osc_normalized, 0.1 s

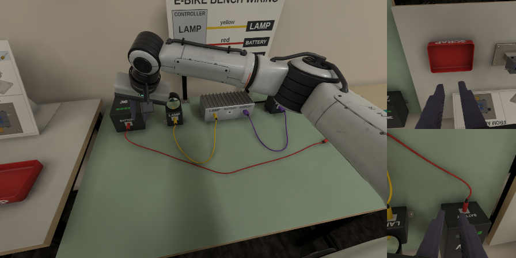R 602 32 113, 42 23 -88, 12 94 31, 26. L 439 401 257, 42 0 -91, 0 100 0, 26. Base. Head -16 44. Camera 149 -23 456, 69 -20 -69, -28 -96 0

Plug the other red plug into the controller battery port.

[-0.055, -0.145, 0.059, -0.014, 0.005, -0.084, 0.60, 0.000, 0.000, 0.000, 0.000, 0.000, 0.000, 0.59, 0.000, 0.000, 0.000, 0.000, 0.000]
